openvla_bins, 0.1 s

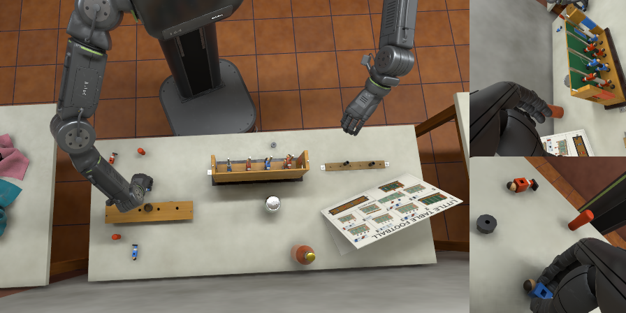R -345 118 1292, 1 41 91, -4 -91 41, 13, tips 13 24 104, 17 50 106, 3 49 105, -11 47 103, -24 50 92. L 345 -103 1000, 22 46 86, 79 -60 12, 50, tips 12 -8 104, 17 -71 105, 4 -71 105, -10 -71 102, -23 -73 92. Base. Camera 1946, 0 -21 -98

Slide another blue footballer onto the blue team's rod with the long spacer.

128 128 128 128 128 128 33 128 128 128 128 127 128 128 129 128 128 128 128 128 128 128 128 128 128 128 128 128 161 128 128 128 128 128 128 128 128 128 128 128 128 128 128 128 128 128 128
